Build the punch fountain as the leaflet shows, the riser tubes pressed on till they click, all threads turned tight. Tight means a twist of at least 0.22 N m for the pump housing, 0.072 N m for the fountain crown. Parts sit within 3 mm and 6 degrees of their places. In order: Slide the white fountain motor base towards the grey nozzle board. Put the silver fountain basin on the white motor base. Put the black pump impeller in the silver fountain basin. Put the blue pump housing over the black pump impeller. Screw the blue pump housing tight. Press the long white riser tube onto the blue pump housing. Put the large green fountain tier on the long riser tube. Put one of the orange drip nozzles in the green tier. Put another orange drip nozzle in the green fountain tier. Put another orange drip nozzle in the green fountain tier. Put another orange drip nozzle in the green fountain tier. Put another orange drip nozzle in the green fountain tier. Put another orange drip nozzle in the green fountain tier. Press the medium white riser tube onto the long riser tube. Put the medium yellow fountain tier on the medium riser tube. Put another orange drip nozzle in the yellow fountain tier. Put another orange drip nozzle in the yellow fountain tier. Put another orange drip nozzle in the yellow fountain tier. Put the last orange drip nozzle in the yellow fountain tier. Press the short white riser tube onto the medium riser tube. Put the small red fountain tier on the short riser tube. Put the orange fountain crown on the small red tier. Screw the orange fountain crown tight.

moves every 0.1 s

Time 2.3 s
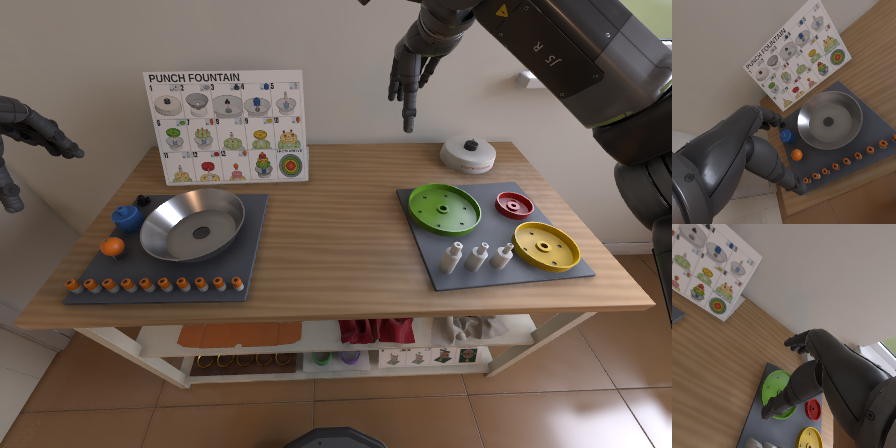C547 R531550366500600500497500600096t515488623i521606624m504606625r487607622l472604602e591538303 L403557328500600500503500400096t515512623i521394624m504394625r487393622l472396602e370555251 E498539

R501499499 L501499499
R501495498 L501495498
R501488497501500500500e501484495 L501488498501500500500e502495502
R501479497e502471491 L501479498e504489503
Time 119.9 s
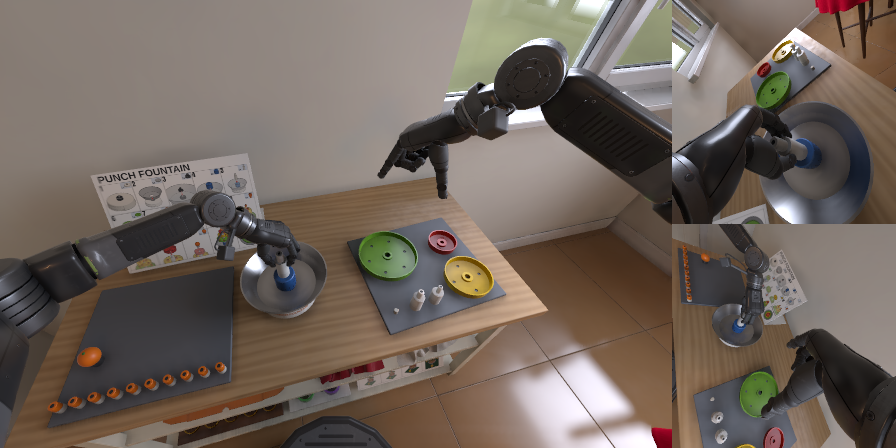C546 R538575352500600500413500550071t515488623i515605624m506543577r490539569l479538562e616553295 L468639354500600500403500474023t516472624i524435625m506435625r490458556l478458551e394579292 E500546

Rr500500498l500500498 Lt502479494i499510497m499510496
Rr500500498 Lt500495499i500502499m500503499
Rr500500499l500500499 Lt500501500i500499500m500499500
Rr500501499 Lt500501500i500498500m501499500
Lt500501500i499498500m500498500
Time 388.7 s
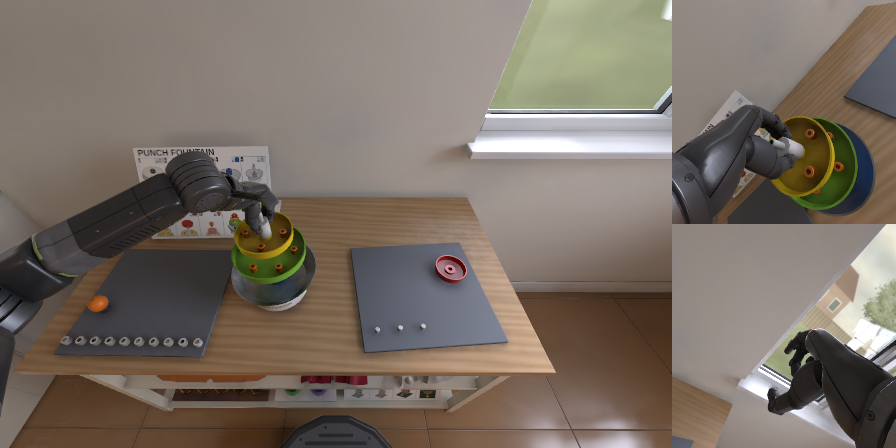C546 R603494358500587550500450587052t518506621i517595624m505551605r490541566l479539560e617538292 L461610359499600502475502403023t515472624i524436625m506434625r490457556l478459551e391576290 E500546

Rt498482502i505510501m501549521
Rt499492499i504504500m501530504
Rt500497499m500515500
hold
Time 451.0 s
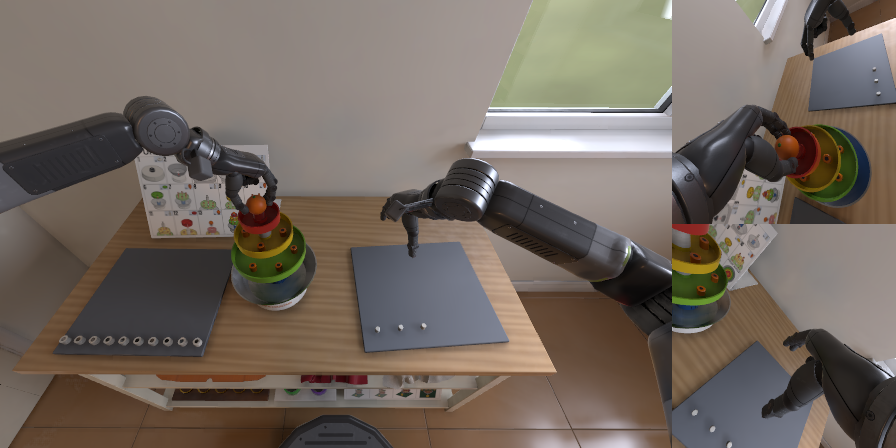C546 R538611352500600500466500594096t515489623i523605624m506605626r490540566l479539560e614578291 L461594358499600500416499445035t516478624i524429625m506428625r490459557l479460552e386548291 E500546

L499499500500549499500
L499499500500551499500
L500499499500553500500t500488498i499507499m500507498r500499499l500499500
L500499499500547500500t500495499i500503499m500503499
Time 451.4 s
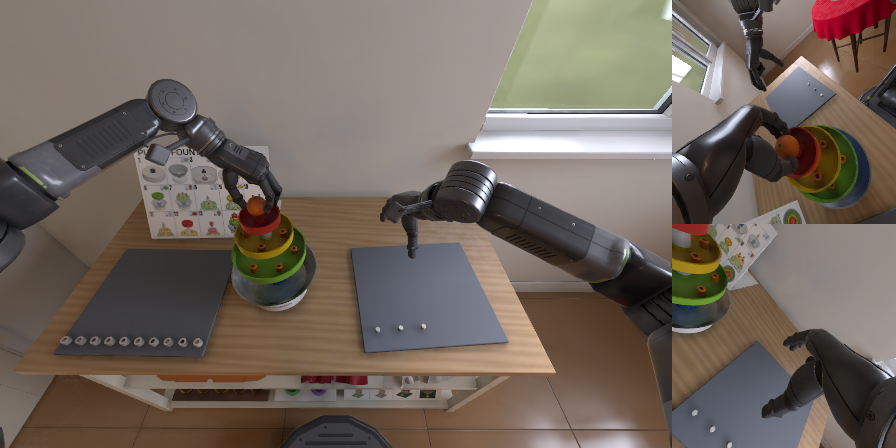C546 R538611352500600500466500594096t515489623i523605624m506605626r490540566l479539560e614579291 L461595358500600500401500515035t516478624i524429625m506428625r490458556l478459551e397555301 E500546

L500499499500536500500t500501500i500499500m500499500r500501500l500501500
L500498499500522500500r500501500l500501500
Lt500501500i500498500m500498500
L500499499500494501500t500502500i500498500m500498500
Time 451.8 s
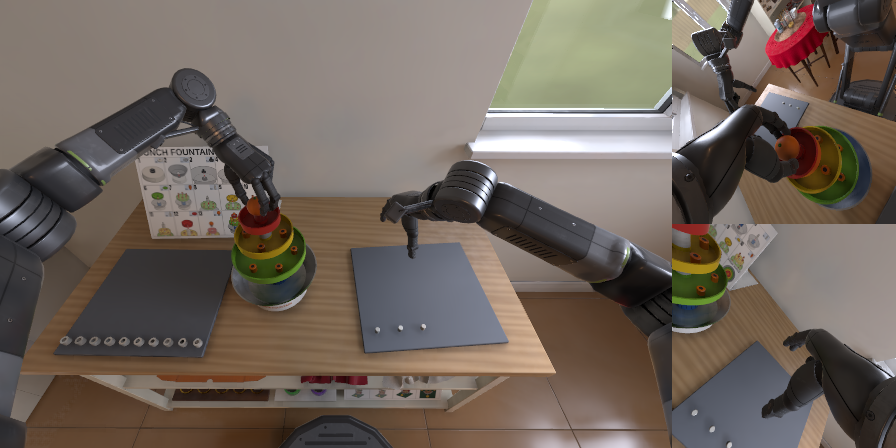C546 R538611352500600500466500594096t515489623i523605624m506605626r490540566l479539560e614578290 L461595358500600499413501549039t516480624i524427625m506426625r490459556l478460551e406556306 E500546

L500499499501481501500t500504500i500496500m500496500e484499490
L499499499501467500500
L499499498500454500500t499499500i500501500m500502500r500501506l501501505e463497472
L499499498500455499500t499494500i500505500m500509500r500501510l501501508
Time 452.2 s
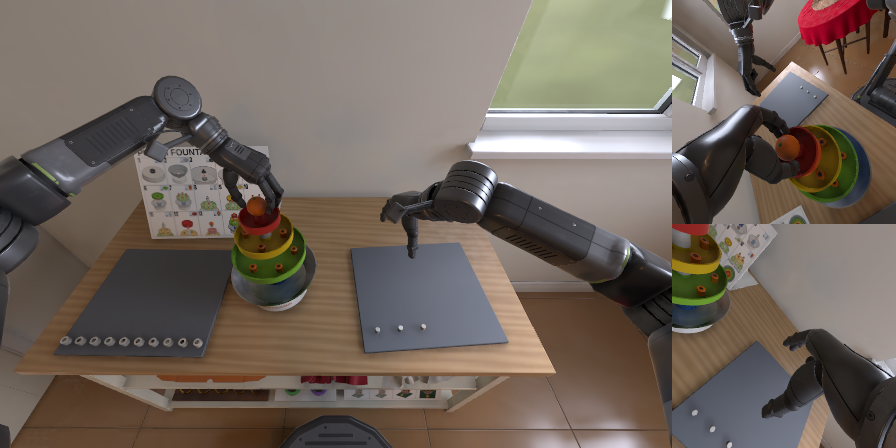C546 R538611352500600500466500594096t515489623i523605624m506605626r490540566l479539560e614579291 L461595358499600500400499507045t515483624i524424625m506423625r490459557l478460552e396555299 E500546

L500498498501465499500i500507500m500511500
L501499499500478499500t500495500m500500499
Lt500499500i500501500m500502499
L500500499500502500500t501493499i499502499m500505498r500500499
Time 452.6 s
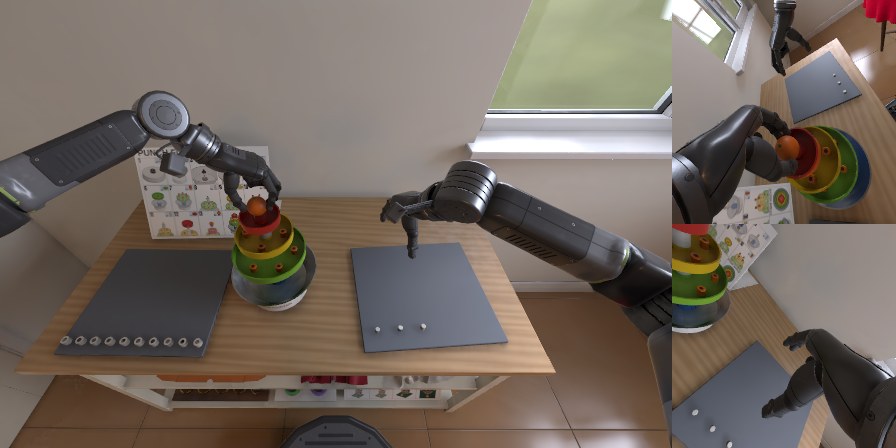C546 R538612352500600500466500594096t515489623i523605624m506605626r490540566l479539560e614579291 L461595358500600500404500472037t514480624i524429626m506427625r490460566l479461559e389554294 E500546

L499499499501510500500t501489498i499503499m500507498r500500497l500500497
L500499499500513500500t501490498i499504499l501500497
L500499499500514500500t501490498i500505499r500500497
L500499499500511500500r500500497l501499498
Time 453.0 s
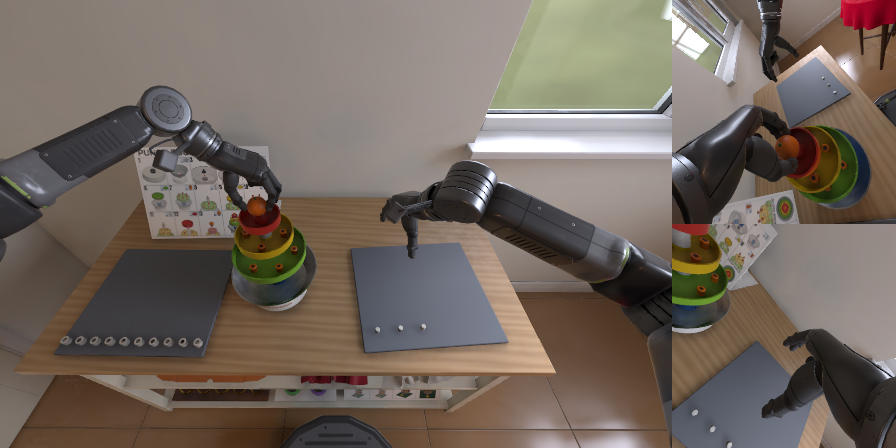C546 R538612352500600500466500594096t515489623i523605624m506605626r490540566l479539560e614579291 L461595358500600500401500488035t515478624i524428625m506428625r490460563l479461556e392555296 E500546

Lt500491498l501500498
Lr500500497l500500498
Ll500500498
Lm500506499r500499497l500500498
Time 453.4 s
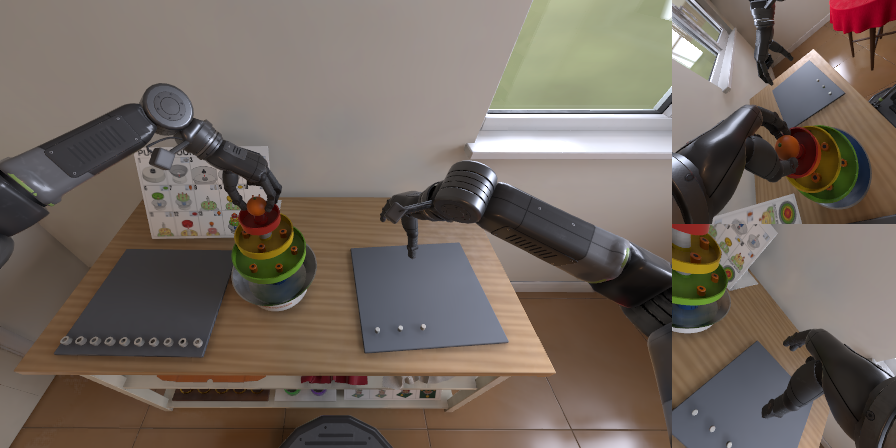C546 R538611352500600500466500594096t515489623i523605624m506605626r490540566l479539560e614579291 L461595358500600500400500493035t516478624i524429625m506428625r490460559l479460554e393556297 E500546

L500499499500501500500
L500499499500508500500r500499498l500499498
L500499499500515500500e511498510
L500499499500518500500
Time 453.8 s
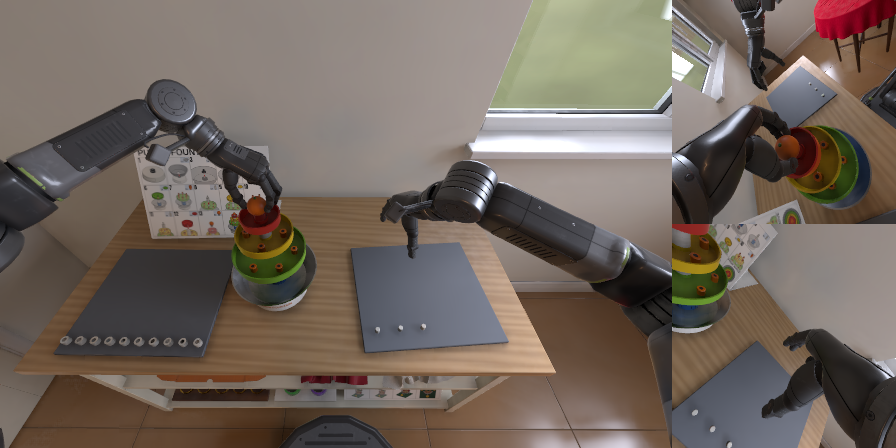C546 R538611352500600500466500594096t515489623i523605624m506605626r490540566l479539560e614578291 L461595358500600500400500507035t516479624i524429625m506428626r490459557l478459551e395555299 E500546

L500499499500518500500r500499499l500499499
L500499499500519500500
L500499499500519500500
L500499499500519501500t498489498m500506498r499499499
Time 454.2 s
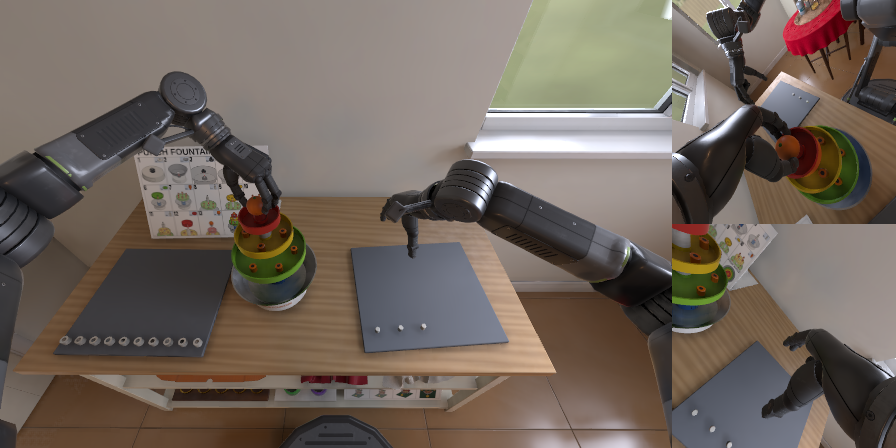C546 R538611352500600500466500594096t515489623i523605624m506605626r490540566l479539560e614578291 L461595358501600500406501534035t517479624i524428625m506428626r490458556l478458551e401555303 E500546

L500499499500519501500t497487498i499506499m500507498
L500499499500500500500t496486497i499507499
hold
hold
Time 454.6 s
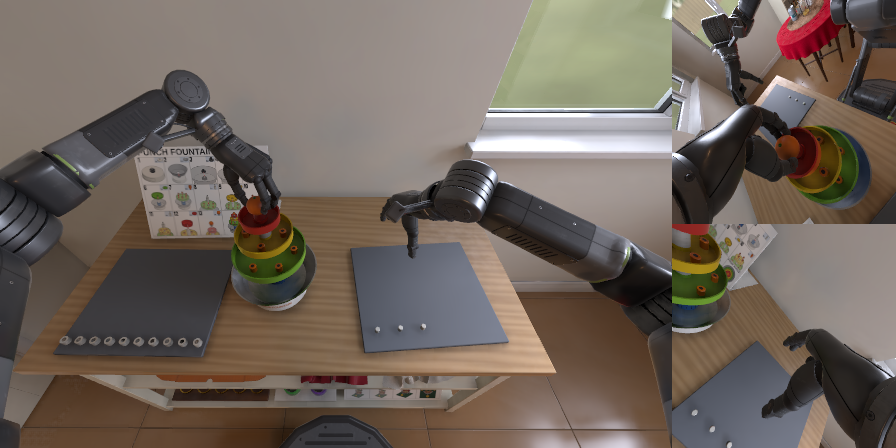C546 R538611352500600500466500594096t515489623i523605624m506605626r490540566l479539560e614578291 L461594358500600499407500537035t516478624i524429625m506428626r490457556l478458551e403556305 E500546

Lm500508498
hold
hold
hold
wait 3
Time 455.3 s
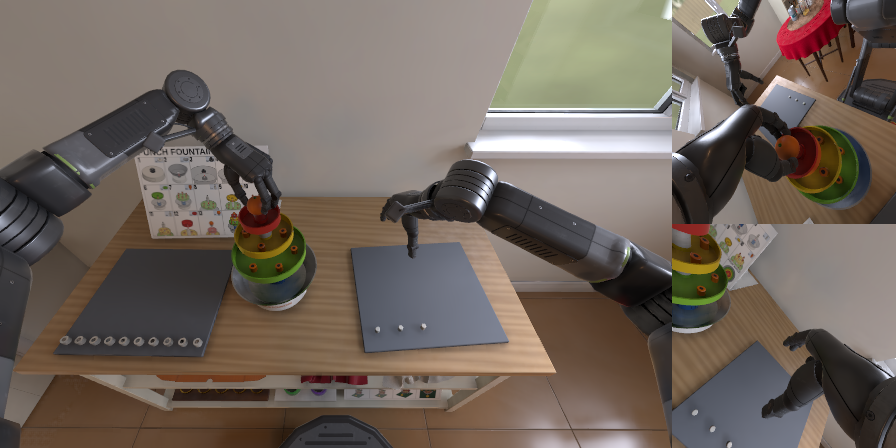C546 R538611352500600500466500594096t515489623i523605624m506605626r490540566l479539560e614578291 L461594358500600500407500537036t516479624i524428625m506428626r490457556l478458551e403556305 E500546

hold
hold
hold
Lt496486497
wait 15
Lt497493498i500503499m500504499
Lt500499500i500501500m500501500
Lt500501500i500499500m500499500
Lt500501500i500498500m500498500
Lt499502500i500497500m500497500
Lt499503500i500497500m500497500
Lt499504500i500496500m500495500r500500503l500501503
Lm500497499r500501504
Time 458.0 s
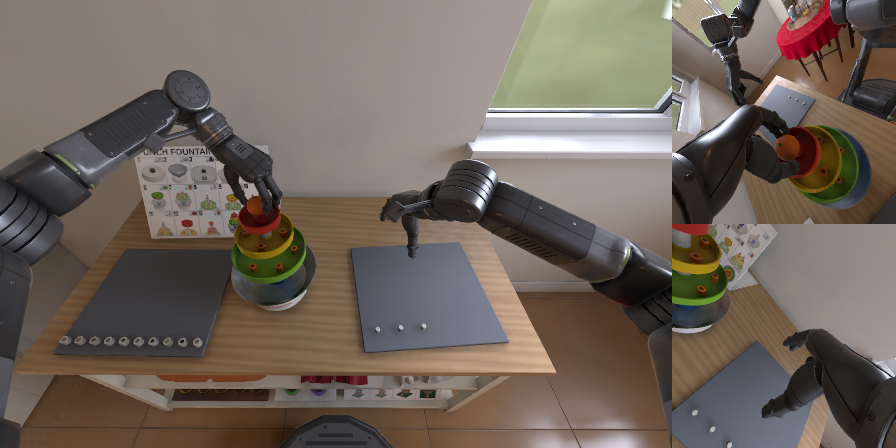C546 R538611352500600500466500594096t515489623i523605624m506605626r490540566l479539560e614578291 L461595358500600499407500537045t515483624i524424625m506423626r490458557l478459552e403556305 E500546

Lr500502507l501502506
Ll501501503
L500494498r500500504
L500486499r500500502l500500502
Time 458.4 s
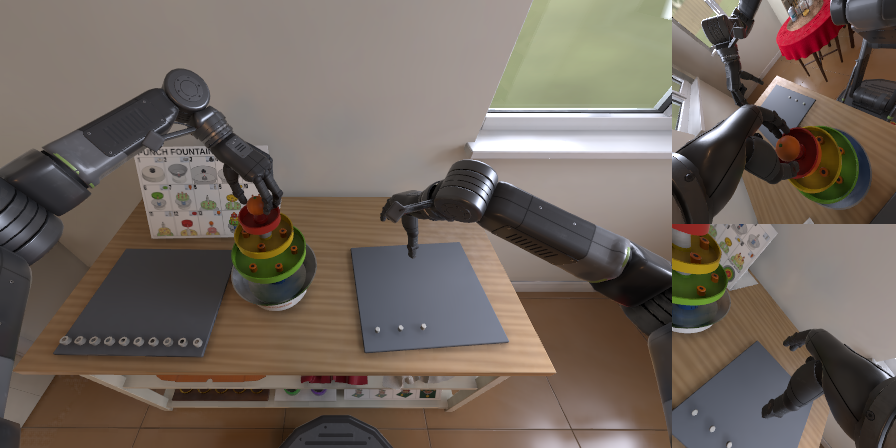C546 R538611352500600500466500594096t515489623i523605624m506605626r490540566l479539560e614578291 L461593358500600499407500537047t515484624i524422625m506422625r490459563l478460556e403555305 E500546

L499477496r500500502
L499471489
L498470478r500500502l500500502e485487489
L496476465e476490482
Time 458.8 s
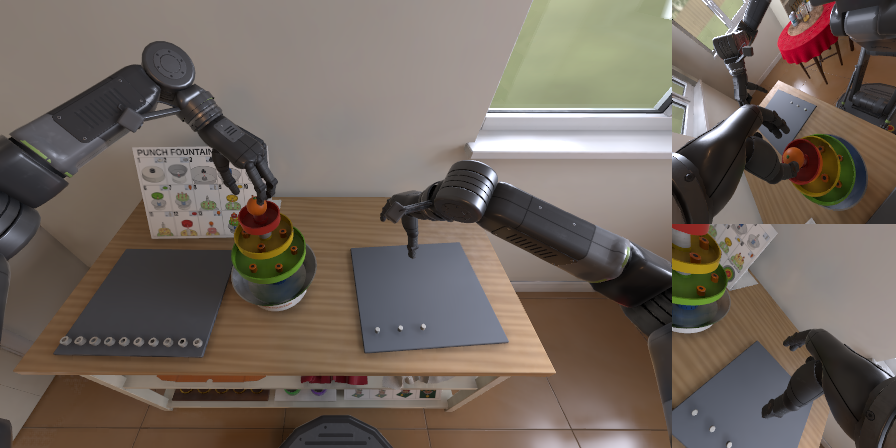C546 R538611352500600500466500594096t515489623i523605624m506605626r490540566l479539560e614579291 L460583352500600500407500537047t515484624i524422625m506422625r490459566l478461559e400551303 E500546

L494480457l501500501e473494479
L494482453e473496477
L495482456
L496484460
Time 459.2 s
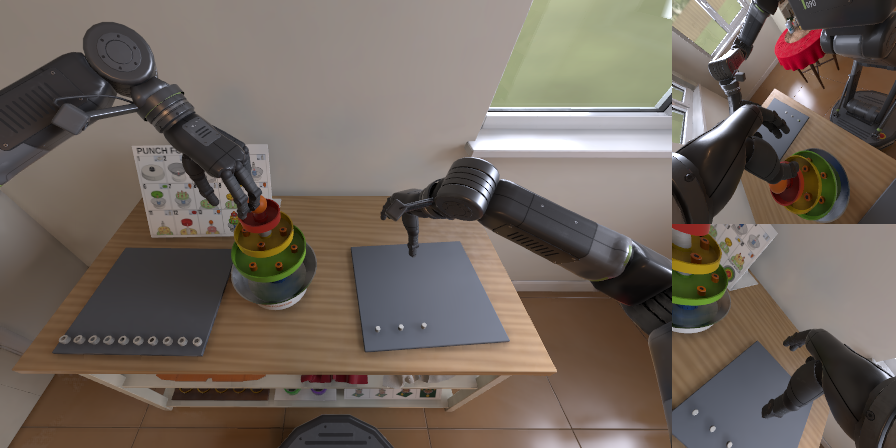C546 R538610352500600500466500594096t515489623i523605624m506605626r490540566l479539560e614578291 L458574334500600500407500537047t515484624i524422625m506422625r490459566l479461559e389548293 E500546

L497487469
L498491478
L499494486
hold
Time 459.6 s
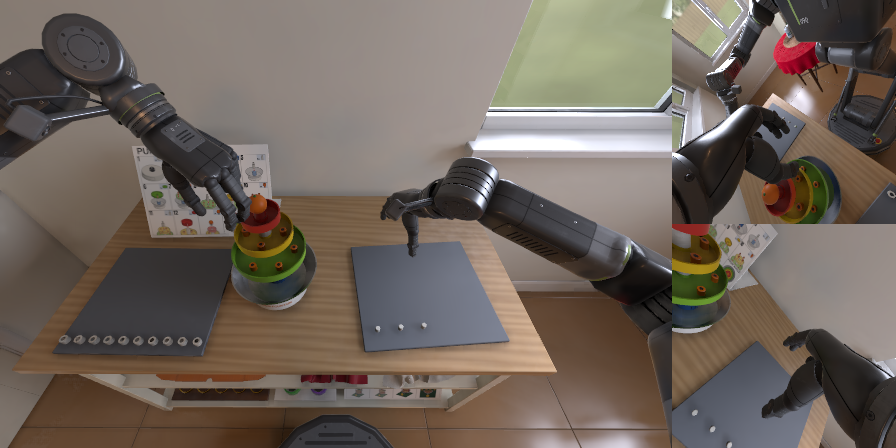C546 R538610352500600500466500594096t515489623i523605624m506605626r490540566l479539560e614578291 L457571326500600500407500537047t515484624i524422625m506422625r490459566l479461559e384547288 E500546

hold
hold
hold
hold
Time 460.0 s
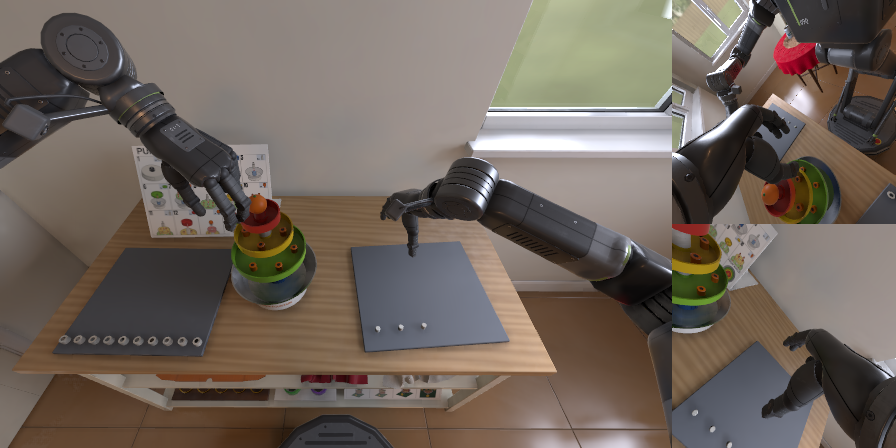C546 R538610352500600500466500594096t515489623i523605624m506605626r490540566l479539560e614578291 L457571326500600499407500537047t515484624i524422625m506422625r490459566l479461559e384547288 E500546

hold
hold
hold
hold
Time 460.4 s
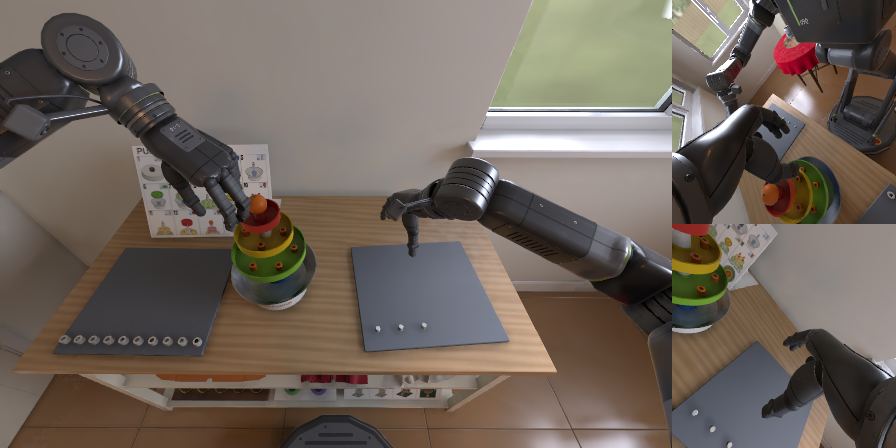C546 R538610352500600500466500594096t515489623i523605624m506605626r490540566l479539560e614578291 L457571326500600499407500537047t515484624i524422625m506422625r490459566l479461559e384547288 E500546

hold
hold
hold
hold
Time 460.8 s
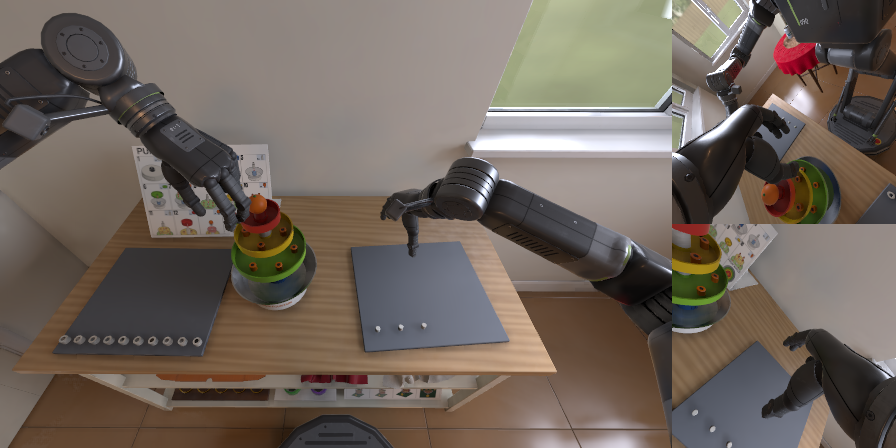C546 R538610352500600500466500594096t515489623i523605624m506605626r490540566l479539560e614578291 L457571326500600499407500537047t515484624i524422625m506422625r490459566l479461559e384547288 E500546

done
